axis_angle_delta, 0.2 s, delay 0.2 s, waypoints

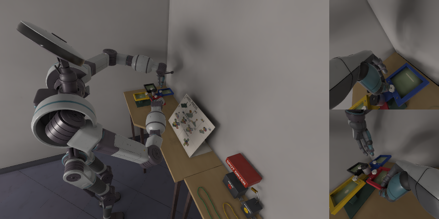R 593 364 93, -25 70 -67, 94 33 0, 1, tips 24 42 153, 27 70 155, 9 56 78. L 722 547 172, -1 0 -100, -17 -99 0, 33, tips 21 -32 154, 33 -85 155, 9 -85 154. Base. Camera 200 -827 1019, 30 72 -62, 93 -36 3

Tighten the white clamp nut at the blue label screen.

right position: -0.1 0.2 0.0; rotation: -0.26 0.01 -0.97 0.4; gripper: 0.0; thumb: 0.0 2.9 -1.1; index: 0.3 -2.8 -1.3; middle: 0.0 -0.1 0.1
left position: -0.7 -1.4 -3.1; rotation: 0.04 -0.05 1.00 9.4; gripper: 3.2; thumb: 0.0 0.0 0.0; middle: 0.0 0.0 0.0
base: 0.0 0.0 0.0
